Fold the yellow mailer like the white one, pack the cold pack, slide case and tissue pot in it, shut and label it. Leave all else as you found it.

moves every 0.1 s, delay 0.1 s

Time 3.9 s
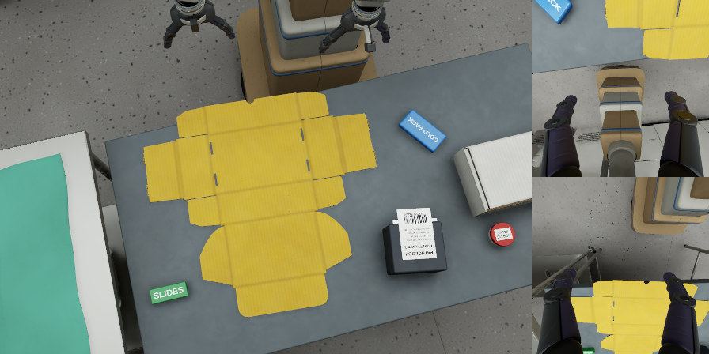C576 R455779403500600500599500516126t500426646i500574647e421674429 L545780401500600500401500484126t500575646i500426647e589687427

R501498501 L501499501
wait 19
R498498501499501500500
R495496500499503500500
R492495500498505499500
R489493499497506499500e490500512
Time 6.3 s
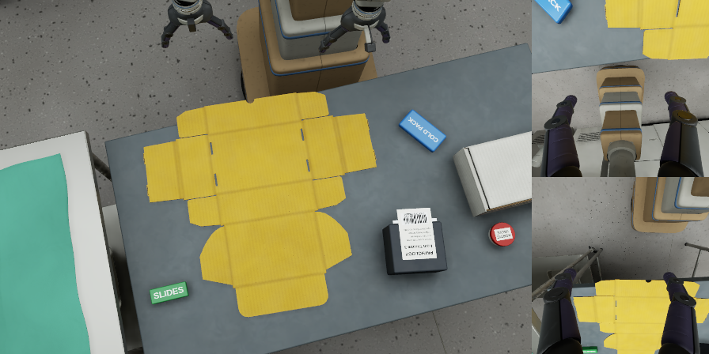C576 R454778402500600499599500513126t500426646i500574647e420674430 L545780401500600500401500484126t500575646i500426647e589687427

R486492499497507499500e489500515
R484492499497509498500e486502518
R484493500496511497500e482505521
R484494502496511496500e480508524
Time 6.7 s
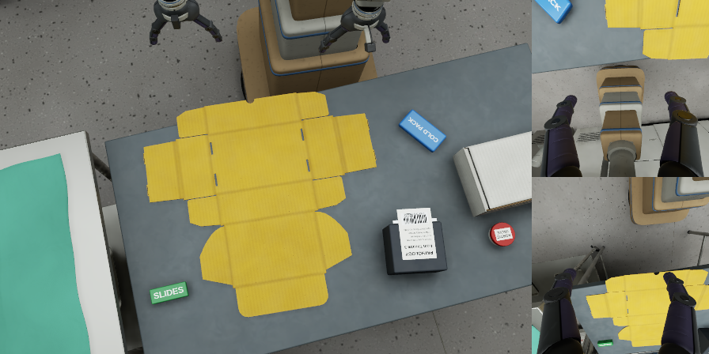C576 R446776401504600493600496499126t500426646i500574647e412675440 L545780401500600500401500484126t500575646i500426647e589687427

R485496504497511494500e480512525
R488498504497512493500
R493500505497511492500
R498503506498510490500
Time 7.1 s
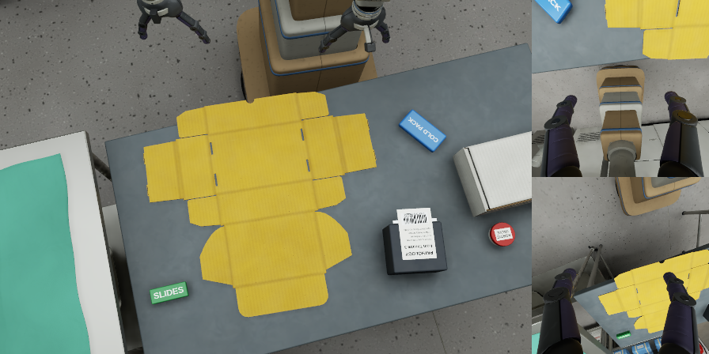C576 R441775402512599488598486484126t500426646i500574647e405680449 L544780401500600500401500484126t500575646i500426647e589687427

R505505505499508489500e480532517
R512507504499506488500e482537513
R519508504499504487500e486538509
R527508503500501486500e489541502
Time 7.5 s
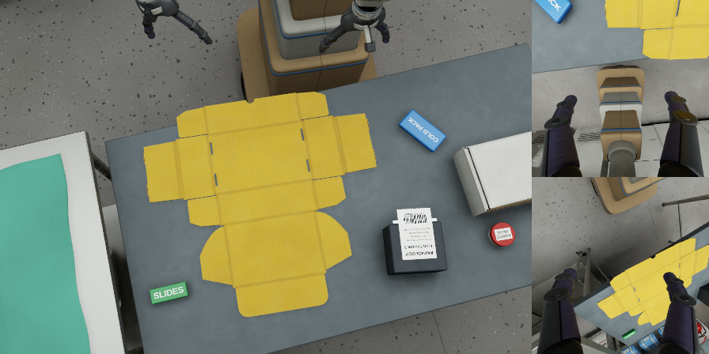C576 R445778404527595484592469474126t500426646i500574647e397693457 L544780401500600500401500484126t500575646i500426647e589687427

R534507501500498487500e493542493
R538505500500495488500e498540486 L501499502
R542502500500493489500e501535480
R544499500500490491500e505531475
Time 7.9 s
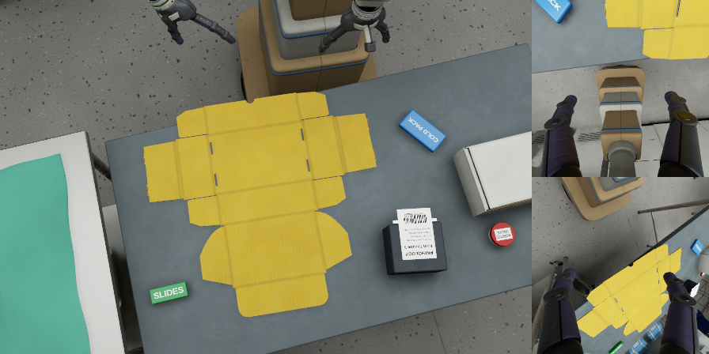C576 R460781404546588486585452478126t500426646i500574647e393710456 L544780401500600500401500484126t500575646i500426647e589687427

R544497501499488493500e509525469 Le499501500
R542496502498486496500e512518466
R538494502498485498500e515508463
R534493503497484501500e517500464
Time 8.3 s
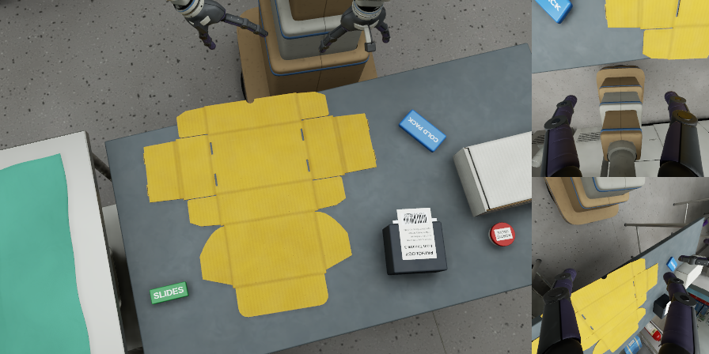C576 R478781404555583495583445495126t500426646i500574647e397721443 L545780401500600500401500484126t500575646i500426647e589687427

R528493503496485503500e518494466
R522493503495486506500e520490466
R516493502495486508500e520482469
R510494500495488509500e520478475
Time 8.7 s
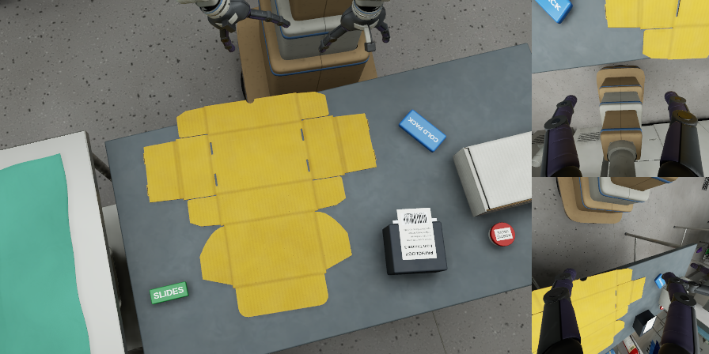C576 R490778405549587502586452519126t500426646i500574647e407717425 L545780401500600500401500484126t500575646i500426647e589687427

R505494498494489510500e520476479
R502494498494490510500e517476483
R499494497494492510500e516479486
R496494496494494510500e515480489
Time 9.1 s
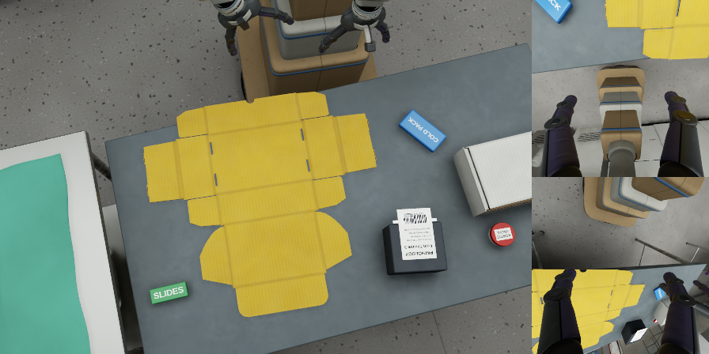C576 R490776403535594501588467536126t500426646i500574647e415707417 L545780401500600500401500484126t500575646i500426647e589687427

R495494495495495509500e512478493
R494495495496496508500e511482495
R495495496496498507500e509486496
R496495498497499505500e507488498
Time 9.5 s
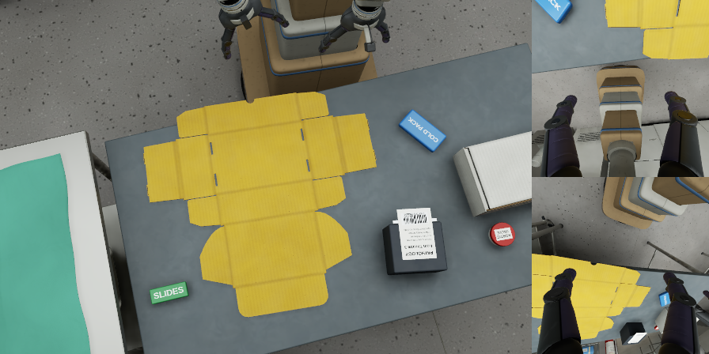C576 R487775401525597497588479542126t500426646i500574647e419700415 L545780401500600500401500484126t500575646i500426647e589687427

R498496499498499503500e504493499
Re503498499
hold
hold
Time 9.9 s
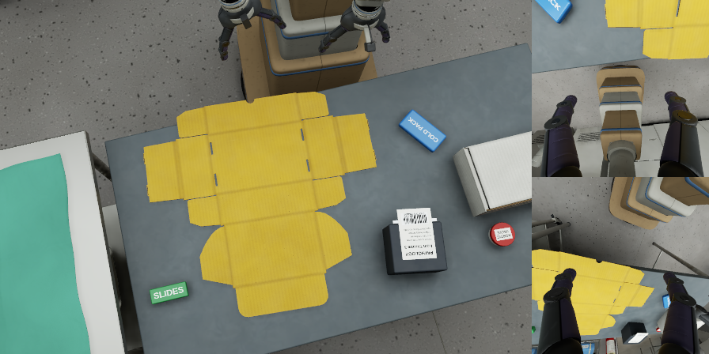C576 R486774400521598494589483543126t500426646i500574647e421697415 L544780401500600500401500484126t500575646i500426647e589687427

hold
hold
R501498502
R502497503
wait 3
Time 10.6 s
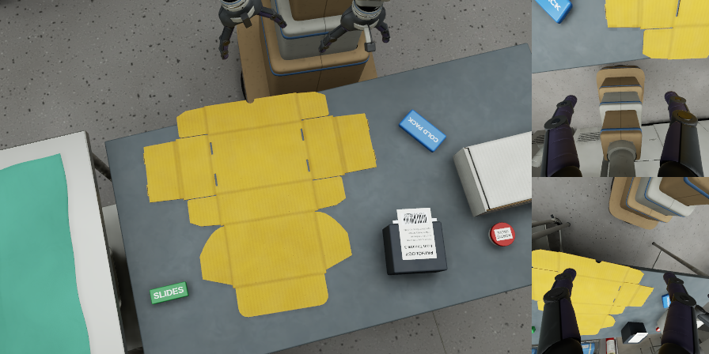C576 R486774400521598494589483543126t500426646i500574647e421696415 L545780401500600500401500484126t500575646i500426647e589687427

R510501500499497499500t500509500i500491500 L508499501499493501500t500491500i500510500
R521504500497495497500t500512500i500488500 L517499502499485501500t500488500i500512500
R533507499495492495500t500511500i500489500 L528499502498475502500t500489500i500511500
R542508498494490493500t500508499i500490499 L534499502498468503500t500492500i500511500
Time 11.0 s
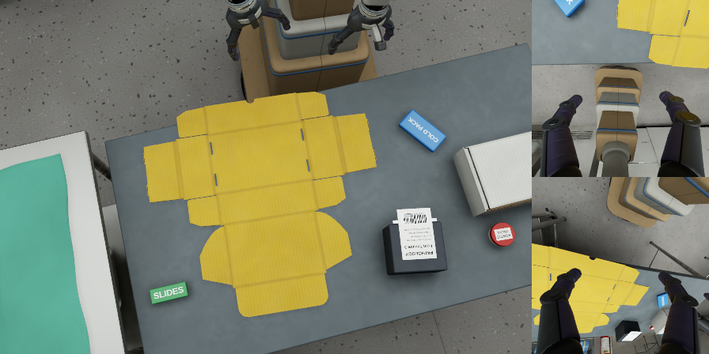C576 R492775400524597493586482548112t500435646i500564647e423697413 L549780401499600499405499469112t500565646i500436647e593687426

R547510497494488492500t500506500i500489500 L537500502498465503500t500493500i500511500
R548511497493488491500t500506500i500489500e523513484 L538500503499464503500t500494500i500511500
R547511497492488491500t500506500i500488500 L538500503499463504500t500494500i500511500
R547510498491488491500t500507500i500489497 L539499503499463504500t500494499i500511497
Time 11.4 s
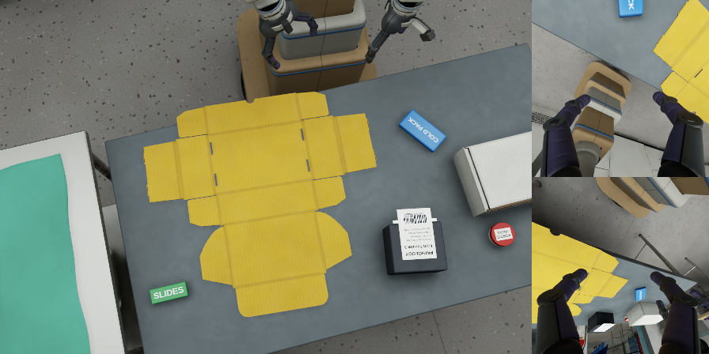C576 R513781398537592490573478564092t500443646i500552647e434701405 L565781402495600495434493425091t500556646i500448647e611689425

R549510497491489491500t500507500i500489493 L539499502499463505500t500493500i500511494e541504510
R548511497491489491500t500508500i500488487 L538500502499463505500t500492500i500512488
R548512497490489492500t500508498i500489486 L539500502500463505500t500492498i500511486
R548511497490489492500t500508495i500496493 L539500503501463506500t500492495i500504493
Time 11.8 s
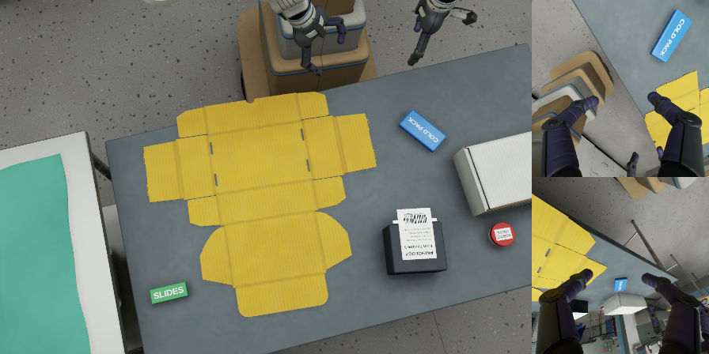C576 R534786396550586486558479579067t500452646i500536638e446709400 L582781402492599490484488402068t500548646i500463639e630691430

R549511497490490492500t500508492i500497495e528523494 L539499503501463507500t500492492i500503494
R548511497489490492500t500509489e527522496 L538499502501464506500t500491490
R548511497488490491500t500505493e527525499 L538500502501463507500t500495494
R547511496488490492500t500503495e528525501 L537500502501464507500t500497495
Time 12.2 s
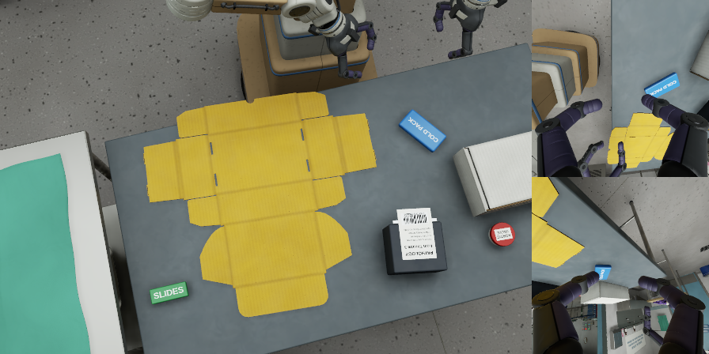C576 R558791394563576482541487590050t500464635i500531631e462721397 L600781403488598485546492411050t500536636i500468631e651696441

R546511496488491492500t500502497e529524503 L536499502501464507500t500498496
R543510496489492492500t500503496e526521504 L534499502502467507500t500497495
R534509497491493494500t500502500i500498500e522519505 L527499502502473506500t500497499i500502500
R524505498493495496500t500503501i500494498e515512504 L518499502501481504500t500497501i500507498
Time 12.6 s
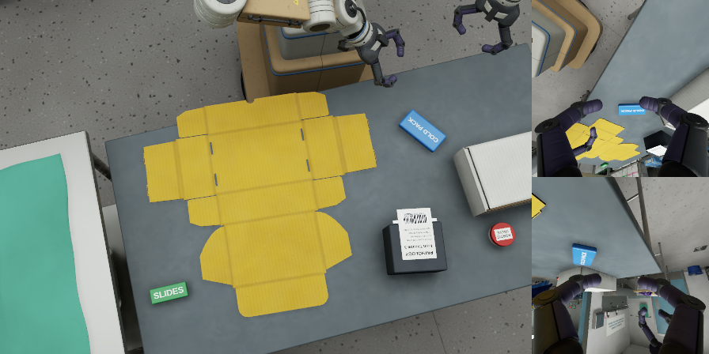C576 R577796393572567480529498596048t500467631i500531630e473730399 L615782403486597481582501443048t500533631i500468630e662700452

R511502499496498497500t500501498i500501500 L509499501500490502500t500499499i500500501
Rt500501498i500502501
Ri500503501 Li500496501
Rt500500499 Li500498500
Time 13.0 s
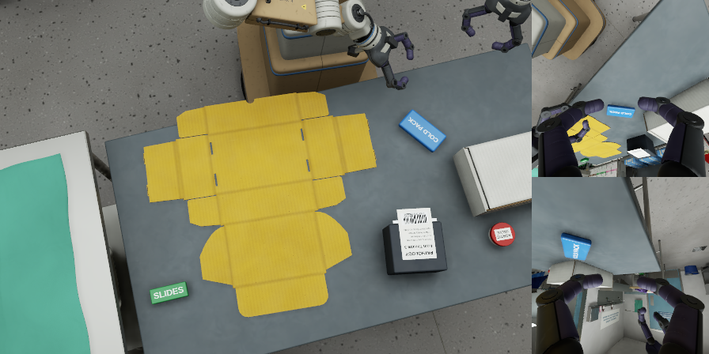C576 R580797392574564479527500596046t500468631i500531631e475732399 L618782403486597480587503451046t500532630i500469631e663701455

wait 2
L498497502
R498498500
R497498500
L498498501
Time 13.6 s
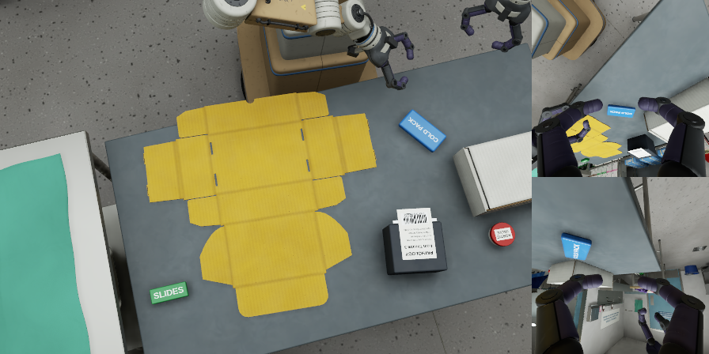C576 R580797392574564479527500596046t500468630i500531631e475732399 L618781403486597480587502450047t500532630i500468631e663701455

R499499501
hold
B501498497
B505493489
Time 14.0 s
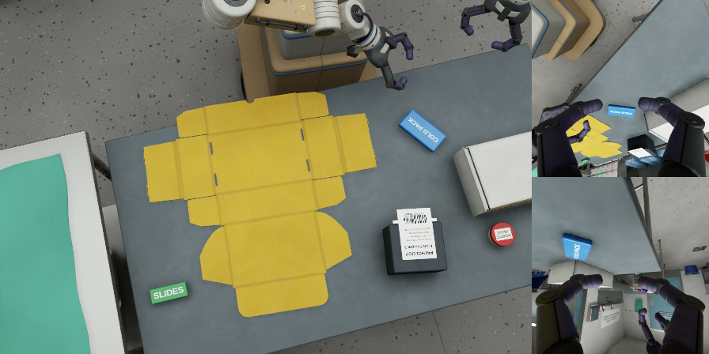C576 R579797392574564479527500596046t500468630i500531631e475732399 L617781403486597480587502450047t500532630i500468631e663701455

B511485475
B517477461
B522469449
B526463440
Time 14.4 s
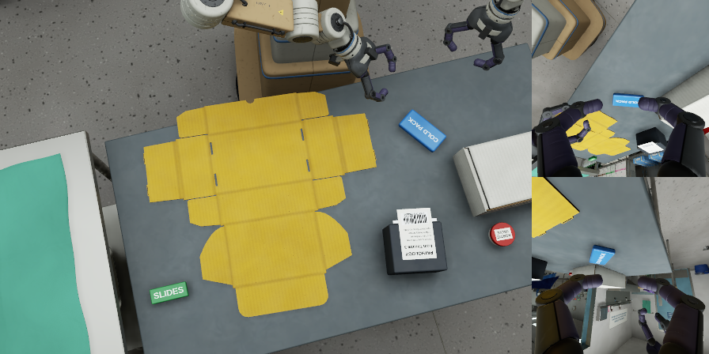C576 R564797382571564473536500593046t500468630i500531631e463732398 L603781390484597481582503443047t500532630i500468631e655700440

B529458432
B531455426
B531454426
B531454426
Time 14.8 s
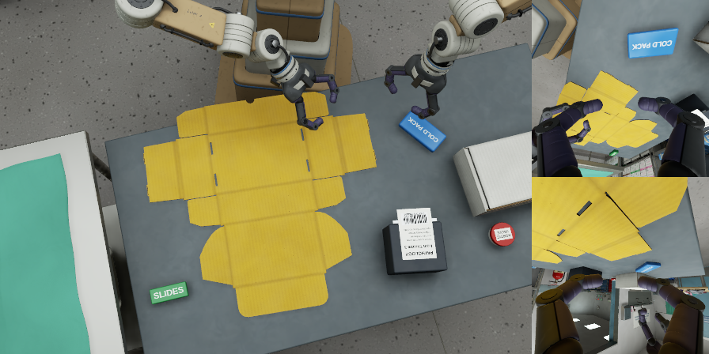C576 R525797363564564459554500584046t500468630i500531631e431732399 L565781362481597485568503427047t500532630i500468631e628700403

B529457430
B527461436
B523467446
B519473456
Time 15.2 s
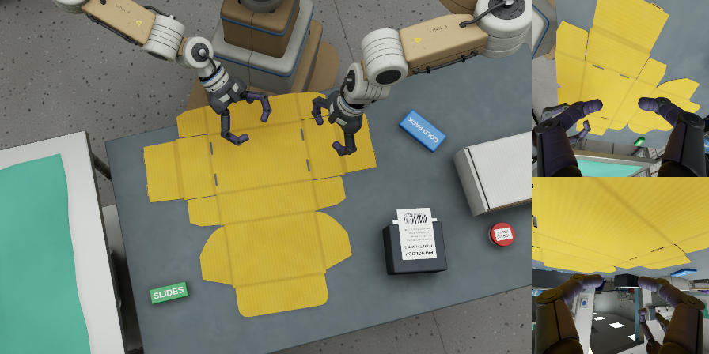C576 R484797353555564447570500572046t500468630i500531631e399732408 L523781344478597489552502415047t500532630i500468631e592701371

B513481469
B507490484
hold
hold
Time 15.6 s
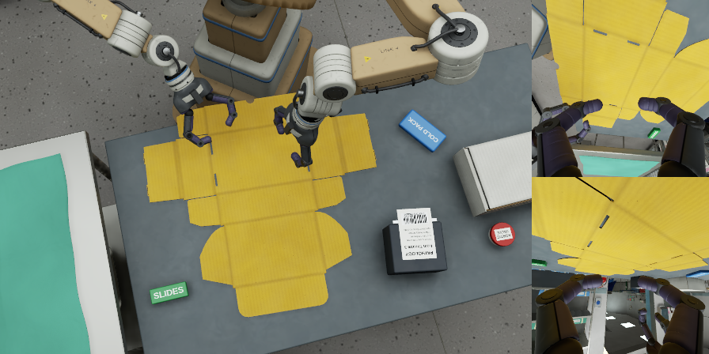C576 R467797351551564442575500566046t500468630i500531631e384732414 L505781340478597491546502411047t500532630i500468631e573701358

hold
hold
hold
hold
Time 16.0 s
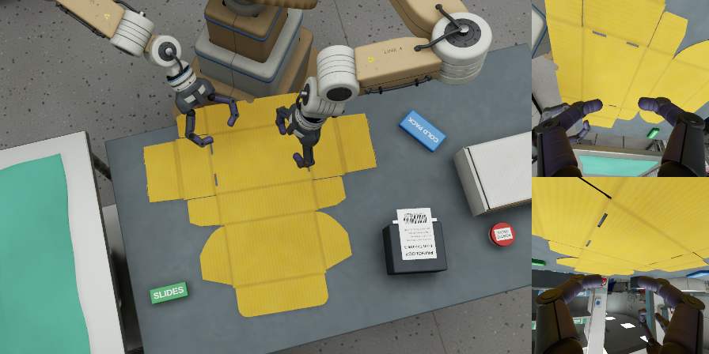C576 R468797351551564443575500566046t500468630i500531631e384732414 L506781340477597491546503411047t500532630i500468631e573701358

hold
hold
R500500501 L504501496501494500500
R500501501 L508505489502486499500
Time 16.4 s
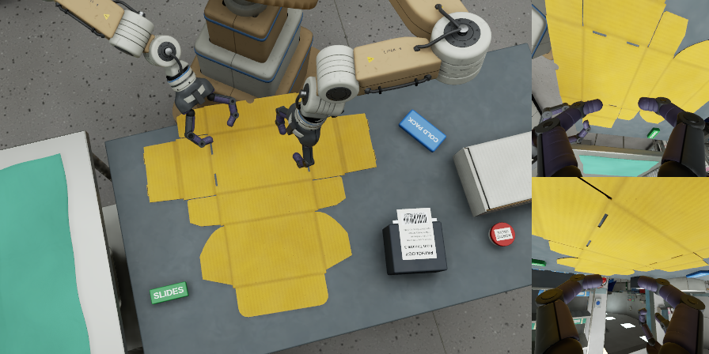C576 R468797351551564443575500566046t500468630i500531631e384732414 L506781340477597491547503412047t500532630i500468631e573701358

R501502500 L514509481502478499500
R502503500500499500500 L518512476502472499500
R503504500 L521514473503469499500
R502505500 L522514471503467499500
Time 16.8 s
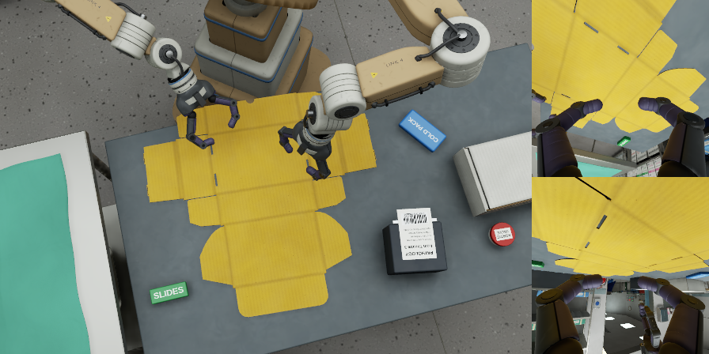C576 R469799351551564443574500567046t500468630i500531631e385733414 L513786330482598488574505433047t500532630i500468631e573703358

R502505500 L523514471502466499500
R503504500500499500500 L522514472501466499500
R503504500 L522514471500466499500e490505495
R502505500 L521514471499467500500e490506495
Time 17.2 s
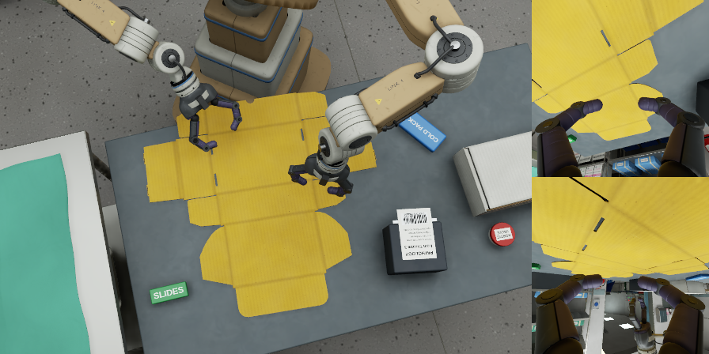C576 R470801350551565444574500567046t500468630i500531631e387734413 L523793317490598485597506478047t500532630i500468631e573708357

R501505500 L521513471499467500500
R502504500499499500500 L521514472499467500500
R503504500 L522514472498467501500
R502504500 L521514472496467501500
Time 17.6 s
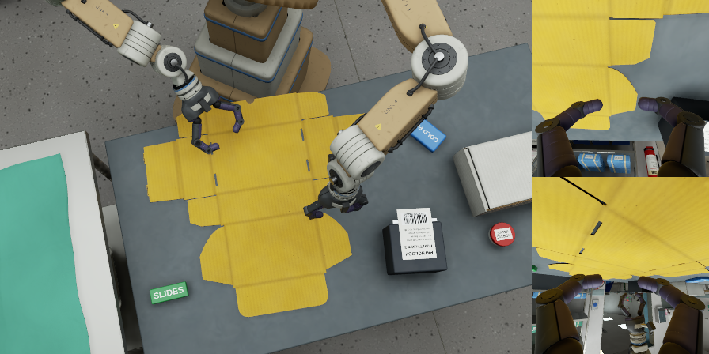C576 R471804349552564444573500568046t500468630i500531631e388736413 L533800304499598482596506527047t500532630i500468631e568711355

R502504500500499500500 L521513472496468501500
R502504500 L520512474496470501500
R502503500 L515509480496476501500
R501501501 L510506486497482501500
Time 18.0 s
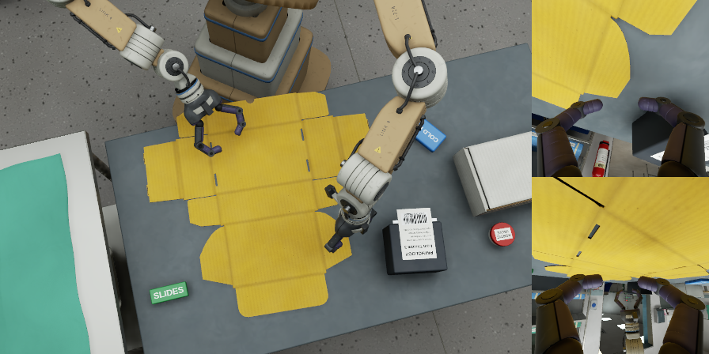C576 R473806349552564444573500569046t500468630i500531631e390738413 L543807292506597478574510567047t500532630i500468631e562717352

R500500501 L505502493498491500500
hold
L500498502499500500500
hold
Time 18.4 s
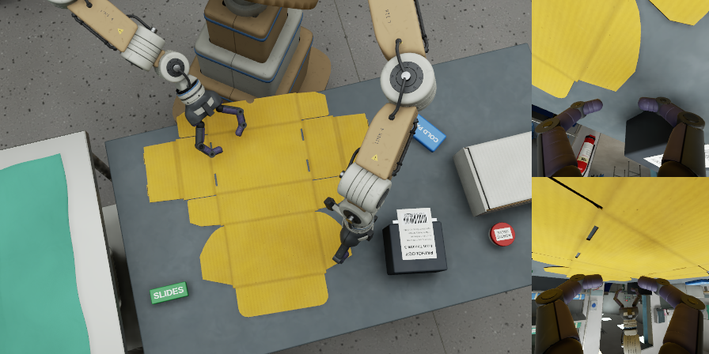C576 R473807348552564444573500569046t500468630i500531631e391738413 L545808288508597477565512575047t500532630i500468631e558720351

hold
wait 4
L499497503
hold
hold
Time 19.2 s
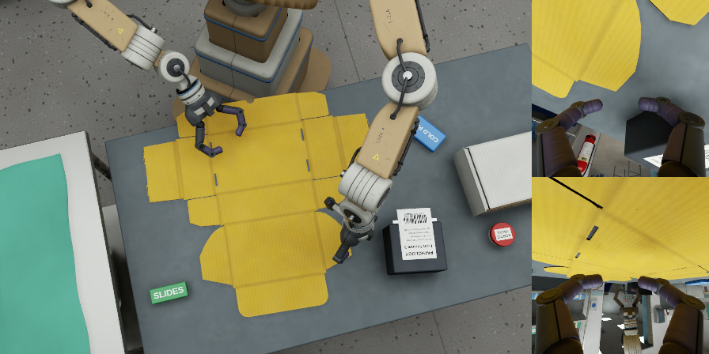C576 R473807348552564444573500569046t500468630i500531631e391738413 L544808288508597477565512575047t500532630i500468631e558720352

hold
R500506502
R500514502
R500517502
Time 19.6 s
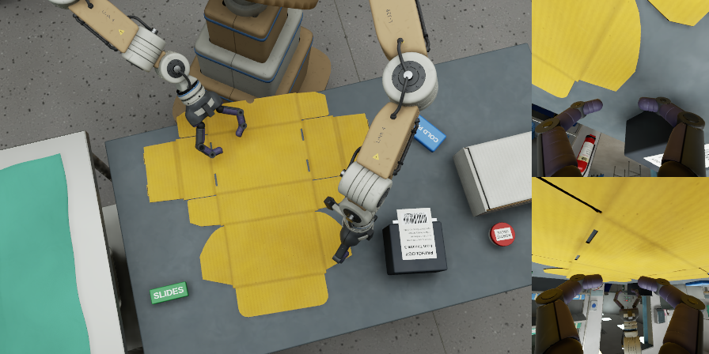C576 R473809348552564444573500569046t500468630i500531631e391739413 L544808289508597477565512575047t500532630i500468631e558720352

R499516501
R499512501
R499507502
R500503502
